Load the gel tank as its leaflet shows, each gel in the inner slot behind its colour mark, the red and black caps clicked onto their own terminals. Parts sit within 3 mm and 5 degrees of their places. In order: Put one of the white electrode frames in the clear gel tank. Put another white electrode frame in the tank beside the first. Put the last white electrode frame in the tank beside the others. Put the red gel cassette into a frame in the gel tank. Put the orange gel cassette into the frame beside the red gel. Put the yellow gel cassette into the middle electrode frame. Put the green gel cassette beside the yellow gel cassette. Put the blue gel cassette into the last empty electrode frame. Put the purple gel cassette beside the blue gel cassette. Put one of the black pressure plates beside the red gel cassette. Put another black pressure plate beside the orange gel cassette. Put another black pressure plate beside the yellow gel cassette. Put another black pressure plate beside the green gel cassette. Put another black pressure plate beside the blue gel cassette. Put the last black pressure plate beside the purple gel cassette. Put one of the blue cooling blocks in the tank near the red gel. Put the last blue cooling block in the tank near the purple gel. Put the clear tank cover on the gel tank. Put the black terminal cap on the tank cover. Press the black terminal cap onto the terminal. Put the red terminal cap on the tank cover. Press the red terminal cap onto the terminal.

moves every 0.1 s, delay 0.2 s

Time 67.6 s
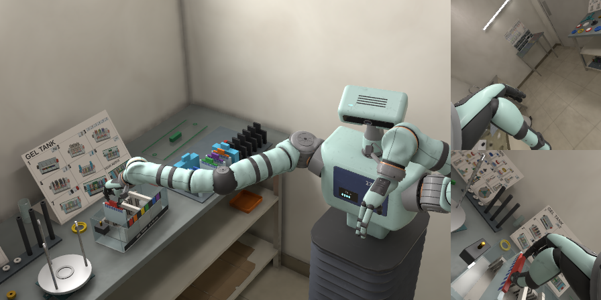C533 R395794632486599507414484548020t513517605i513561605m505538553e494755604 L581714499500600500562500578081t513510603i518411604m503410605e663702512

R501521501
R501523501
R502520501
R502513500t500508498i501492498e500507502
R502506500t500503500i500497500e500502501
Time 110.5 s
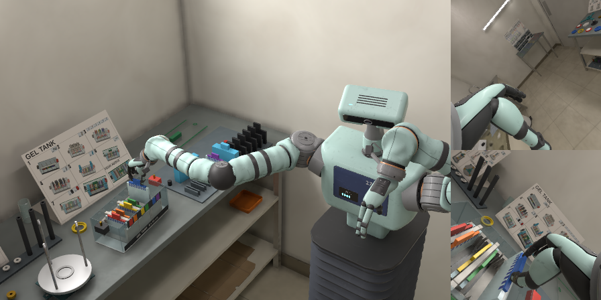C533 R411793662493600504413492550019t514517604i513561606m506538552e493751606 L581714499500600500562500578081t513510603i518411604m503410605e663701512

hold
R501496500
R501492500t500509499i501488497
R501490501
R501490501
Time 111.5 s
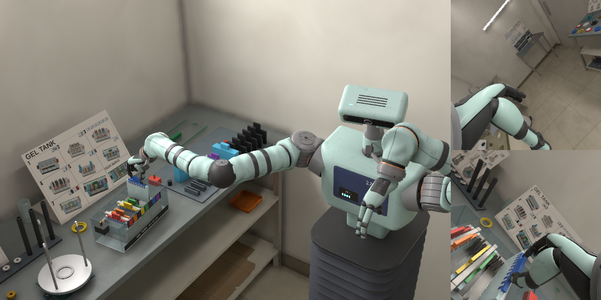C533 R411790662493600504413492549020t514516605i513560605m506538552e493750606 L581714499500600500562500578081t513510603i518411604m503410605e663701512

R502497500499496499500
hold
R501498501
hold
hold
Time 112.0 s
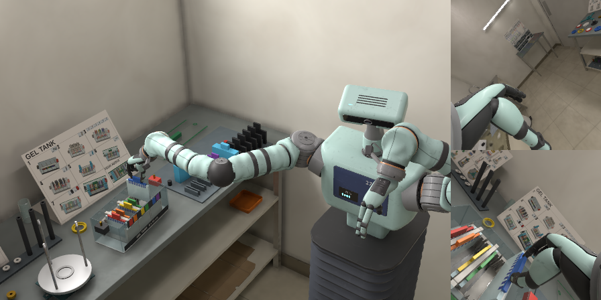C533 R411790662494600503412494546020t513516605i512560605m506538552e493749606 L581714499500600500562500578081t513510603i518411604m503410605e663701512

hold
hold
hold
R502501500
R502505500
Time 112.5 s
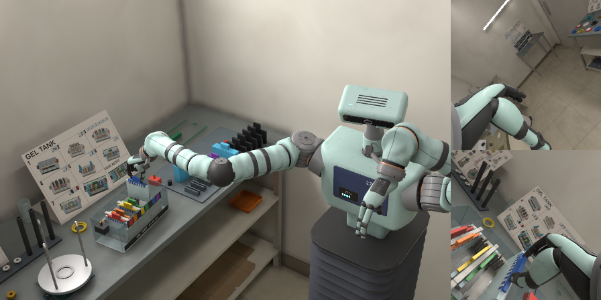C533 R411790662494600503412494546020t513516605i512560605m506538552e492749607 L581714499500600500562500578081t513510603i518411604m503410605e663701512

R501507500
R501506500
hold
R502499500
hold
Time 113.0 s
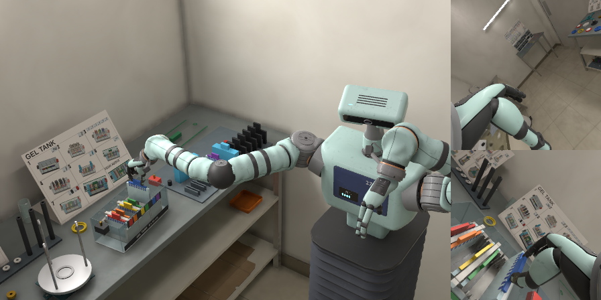C533 R411793662494600503412494547020t513516605i512560605m506538552e492751607 L581714499500600500562500578081t513510603i518411604m503410605e663701512

hold
R501507501
R501516501
R501521500
R502523500
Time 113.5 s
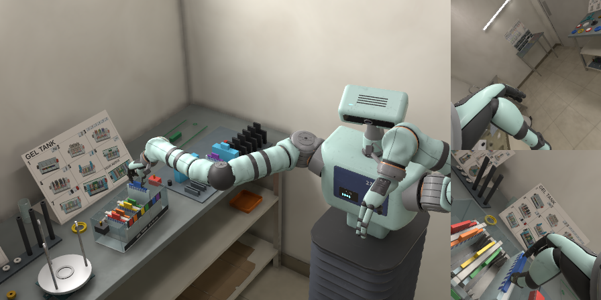C533 R411797662494600503412494546020t513516605i512560605m506538552e492752607 L581714499500600500562500578081t513510603i518411604m503410605e663701512

R502520500
R502513501t499509499i501492499
R501506500t500503500i501497500
R502501500t500499500i500501500
R502499501t501498500
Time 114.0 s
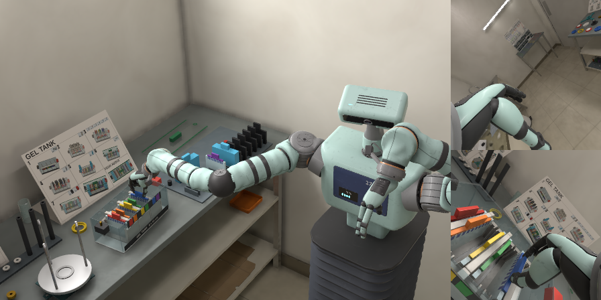C533 R411807662494600503412494546020t513516605i512560605m506538552e493759607 L581714499500600500562500578081t513510603i518411604m503410605e663701512

Ri500502500
Rt500498500i500502500
R501498500t500496500i500505500m500500502
Rm500499505
R501498500500500499500t499498500m500498506
Rm500499506
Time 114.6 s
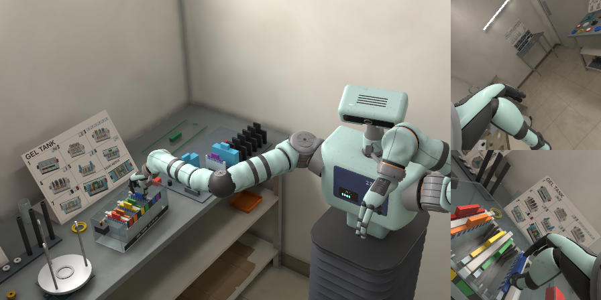C533 R411808662494600503412494546026t513512605i512565605m506538553e493760607 L581714499500600500562500578081t513510603i518411604m503410605e663701512

Rm500500505
R502495500
R502482500
R504469503m500500501
R514462511500501501500e500475497
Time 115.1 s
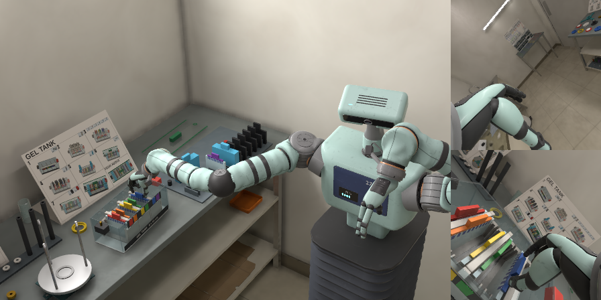C533 R411807662495600503412494546028t513511605i512567605m506536561e492760607 L581714499500600500562500578081t513510603i518411604m503410605e663701512

R525463519500502501500e502473495
R534473527500502500500
R540483533500502500500
R542487535501503500500
R542488535
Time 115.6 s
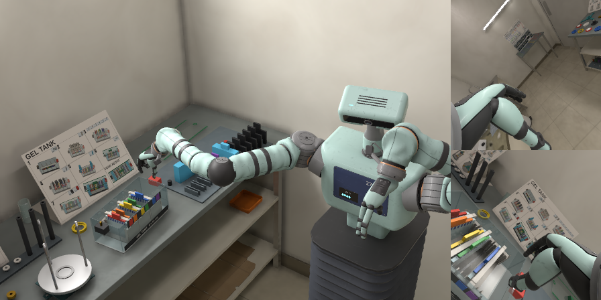C533 R420791670494600503413493548028t513511605i512567605m506536562e493747606 L581714499500600500562500578081t513510603i518411604m503410605e663702512

R542489535500502499500
R543489536500503500500
R543488536501503500500
R542488535500503500500
R542488534500503500500
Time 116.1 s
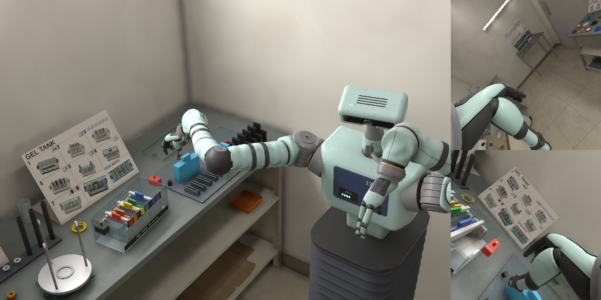C533 R445785692493600504415492553028t513511605i512567605m506536562e491741611 L581714499500600500562500578081t513510603i518411604m503410605e663702512

R542488535
R542488535501502500500
R542490534500503500500
R542496534500503500500
R539507532501503500500
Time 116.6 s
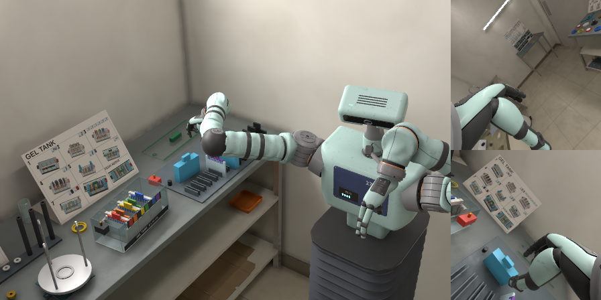C533 R465779711493600505417492556028t513511605i512567605m506536562e488733626 L581714499500600500562500578081t513510603i518411604m503410605e663702512

R528526523
R516540513
R507541505
R502535501
R501526499
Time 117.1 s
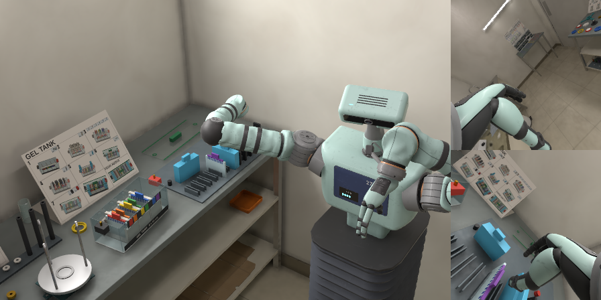C533 R481789726493600505419491559028t513511605i512567605m506536562e486734644 L581713499500600500562500578081t513510603i518411604m503410605e663702511

R502516499
R502507500
hold
hold
hold
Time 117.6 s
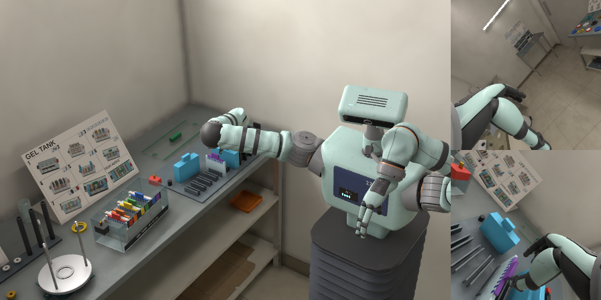C533 R481803726493600505420491559028t513511605i512567605m506536562e486738647 L581714499500600500562500578081t513510603i518411604m503410605e663702511

R501504500
R502510501
R502511501
R501510501t500503500i500497500
R501506500t500505500i500495500
R502503500t500505500i500495500
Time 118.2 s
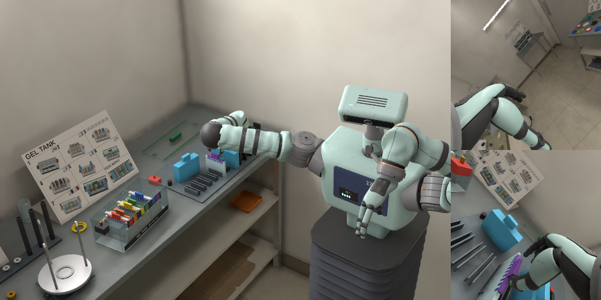C533 R481807726493600505420491559028t513511605i512567605m506536562e485739648 L581714499500600500562500578081t513510603i518411604m503410605e663702511

Rt500505500i500495500
Rt500505500i500495500
R501498500t500502499i500498499
Rt500506499i501494499m500500499
Rt501510498i502490498m500500497
Rt501512498i502489498
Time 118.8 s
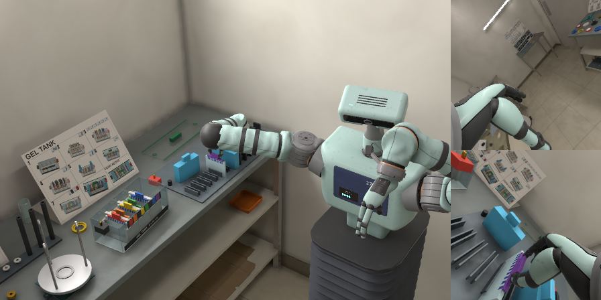C533 R481809726493600505420491559021t513516605i512562606m506536562e485740649 L581714499500600500562500578081t513510603i518411604m503410605e663702511

R501496500i501489498m500500497
R501486500t501512498m500500497
R501474499
R499463497m500500497
R495455494
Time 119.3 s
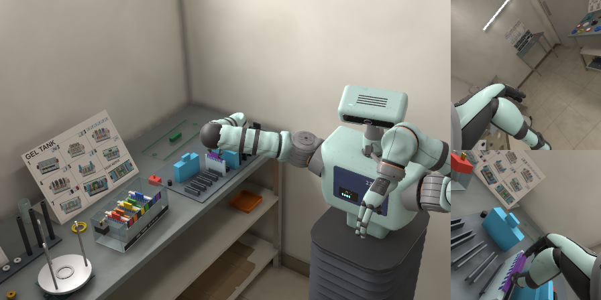C533 R481807726493600505420491559019t513517605i513561605m506536558e485739648 L581713499500600500562500578081t513510603i518411604m503410605e663702511

R486456487
R476463480499499500500m500500498
R469474474499498500500
R464482471500497501500
R462487469500497501500m500501499
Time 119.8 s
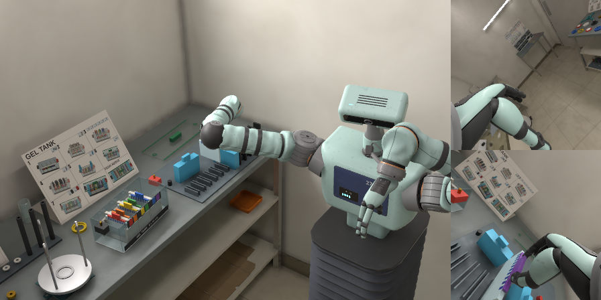C533 R475786720494600505419492558019t513517605i513561605m506536555e487733636 L581714499500600500562500578081t513510603i518411604m503410605e663702512

R462490469500498500500
R462491469500498500500
R462491469500498501500
R462491469500498501500
R463490468500497501500
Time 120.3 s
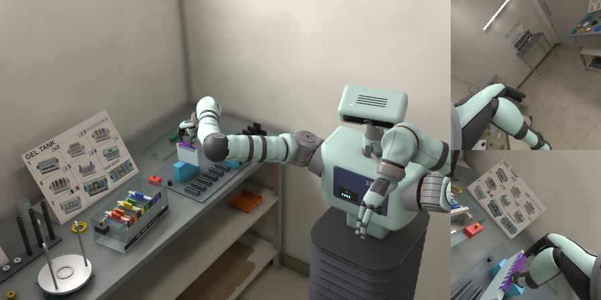C533 R454779702494600505417492555020t513517605i513561605m506537553e490734618 L581714499500600500562500578081t513510603i518411604m503410605e663702512

R463490468
R462491469500498501500
R462490469500498500500
R463490469499498500500
R466493472499497501500
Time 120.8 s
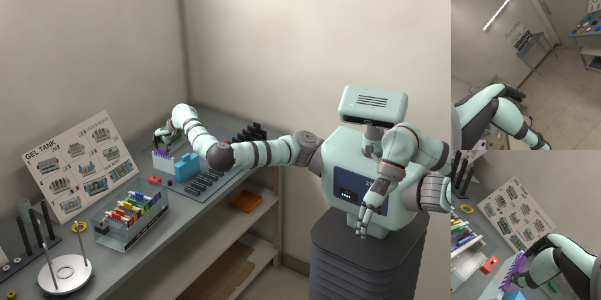C533 R432775683493600505415491552020t513517605i513561605m506537553e493737609 L581714499500600500562500578081t513510603i518411604m503410605e663702512

R471498476
R481508484500499501500
R490516492
R497516497
R501511500
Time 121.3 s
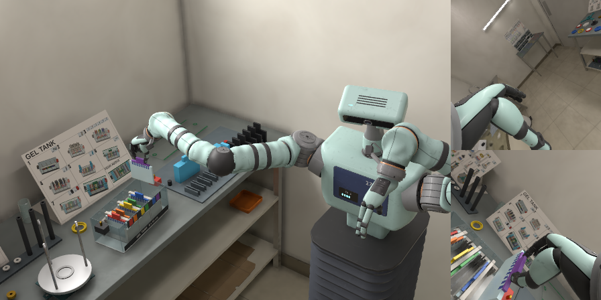C533 R416774668493600504413492549020t513517605i513561605m506537553e493740608 L581714499500600500562500578081t513510603i518411604m503410605e663702512

R502504501
hold
hold
R503501501
R503505502499500499500
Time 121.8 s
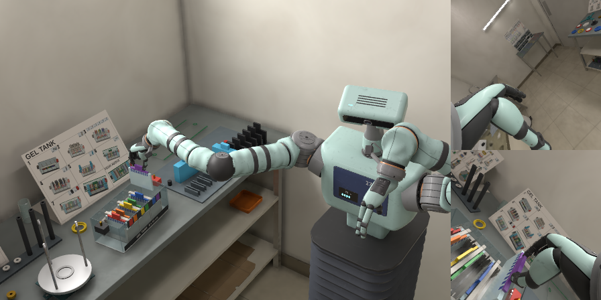C533 R414781667493600504413492549020t513517605i513561605m506537553e493744607 L581713499500600500562500578081t513510603i518411604m503410605e663702512

R502511501
R501516501
R501517501
R502515500
R502510500
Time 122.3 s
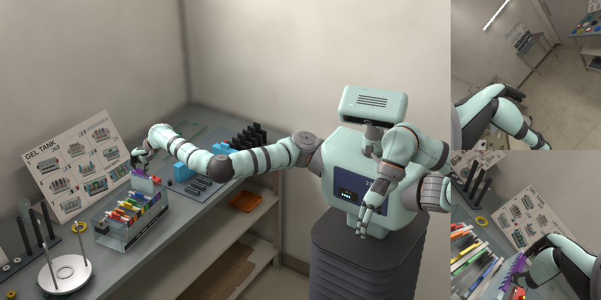C533 R415785667494600503413493549020t513517605i513561605m506537553e492746607 L581714499500600500562500578081t513510603i518411604m503410605e663702512

R502507500
R501505500
R501504500e500501500
R502502500
hold
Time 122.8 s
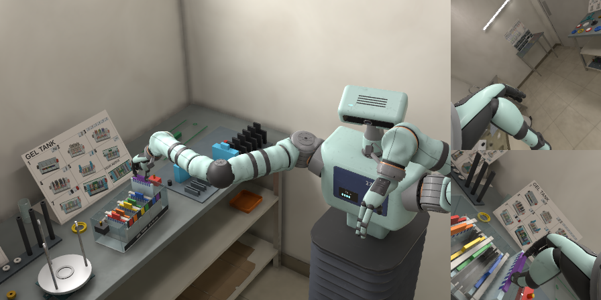C533 R415793667494600503413493549020t513517605i513561605m506537553e492751607 L581714499500600500562500578081t513510603i518411604m503410605e663702512

hold
hold
R501507500
R501516500
R502521500
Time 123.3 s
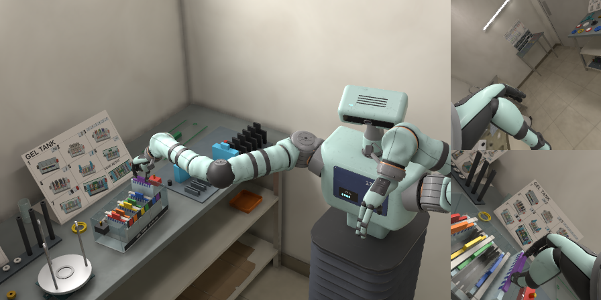C533 R415794667494600503413493549020t513517605i513561605m506537553e492750607 L581714499500600500562500578081t513510603i518411604m503410605e663702512

R502523500
R501519501
R501514500t500509498i501492498
R502507500t500503500i500497500
R502501500t500499500i500501500
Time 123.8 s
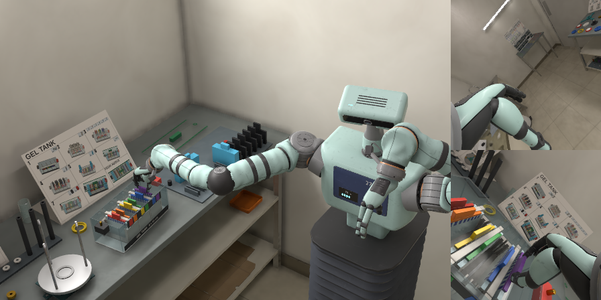C533 R415807667494600503413493549020t513517605i513561605m506537553e492758607 L581714499500600500562500578081t513510603i518411604m503410605e663702512

Rt500499500i500501500
Rt500498500i500502500
Rt500498500i500502500
Rt500495500i500505500m500500501
Rt500497500i500504500m500499505
Rm500499506
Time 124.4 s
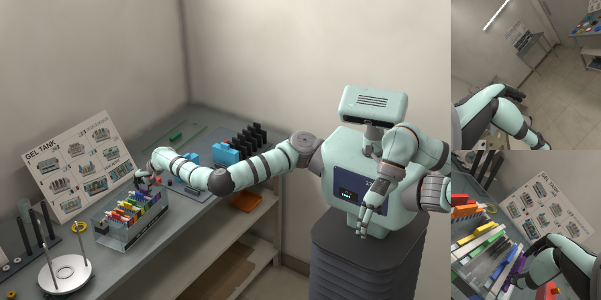C533 R415808667494600503413493549023t513514605i512563605m506537553e492759608 L581714499500600500562500578081t513510603i518411604m503410605e663702512

Rm500499506
Rm500500505
R502493501
R502479501
R505467504
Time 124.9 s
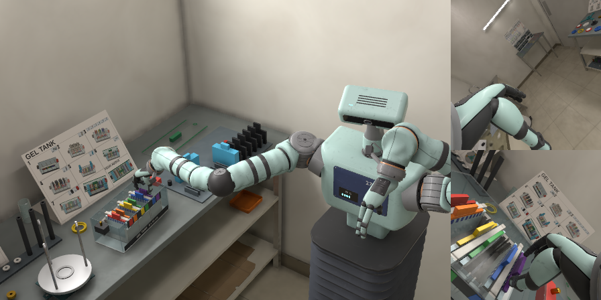C533 R415808667494600503413493549028t512511605i512567605m506536561e492759608 L581714499500600500562500578081t513510603i518411604m503410605e663702512

R515462512
R526465522500501501500
R535476530501502501500
R540485535501502501500e499486504
R541488537e497485510
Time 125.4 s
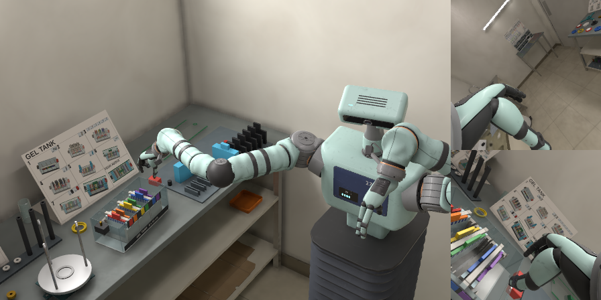C533 R422792675492600503413492549028t512511605i512567605m506536562e492749607 L581714499500600500562500578081t513510603i518411604m503410605e663702512

R541490536501501501500e496488513
R541489536501502501500
R542489536501502500500
R541489536501502500500
R541489536501502501500
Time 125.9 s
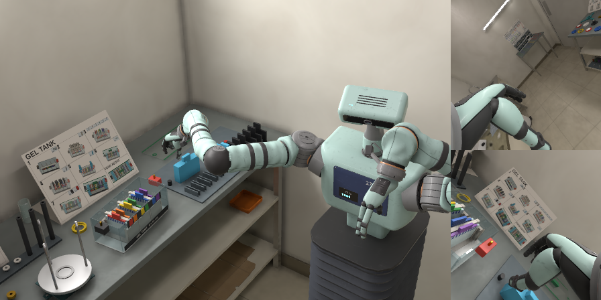C533 R444786696490599505415489552028t512511605i512567605m506536562e490742613 L581714499500600500562500578081t513510603i518411604m503410605e663702512

R541489536501502501500
R541489536501502501500
R541489536
R541488536501502501500
R541488536
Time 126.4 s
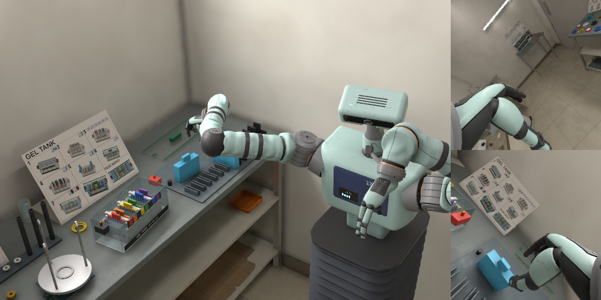C533 R463781715488599507417486554028t512511605i512567605m506536562e487735630 L581714499500600500562500578081t513510603i518411604m503410605e663702512

R542489536501502501500
R542489536501502501500
R540494535501502501500
R538507533501502501500
R531522527
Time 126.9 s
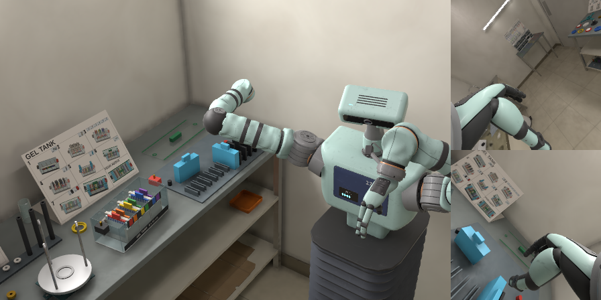C533 R485776736487599509419484556028t512511605i512567605m506536562e489729654 L581714499500600500562500578081t513510603i518411604m503410605e663702511

R519538516
R508545506501501500500
R503542501
R502534499
R501524499
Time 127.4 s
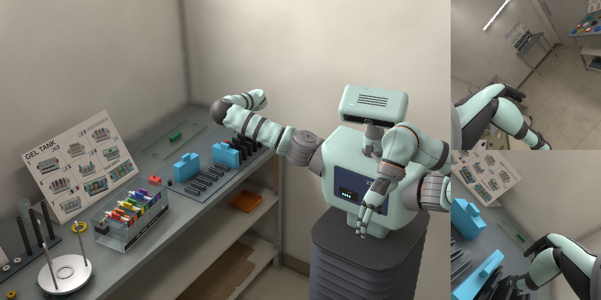C533 R497791748486598510420483558028t512511605i512567605m506536562e494730672 L581713499500600500562500578081t513510603i518411604m503410605e663702511

R502515500
R502506500
hold
hold
R501504500
